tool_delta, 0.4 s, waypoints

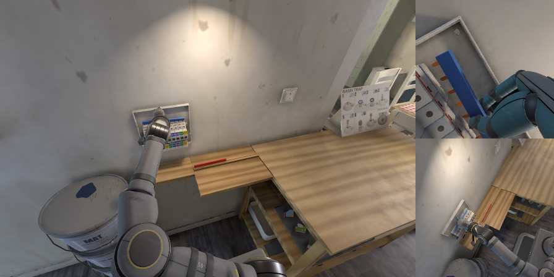R -190 391 614, 2 75 66, -28 -63 73, 0, tips 14 32 104, 18 45 106, 4 46 105. Base. Head -17 38. Camera 1526, 0 62 78, 100 0 0

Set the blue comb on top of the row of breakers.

R501498502500496497499t503525487i498482491m501494496 E501500
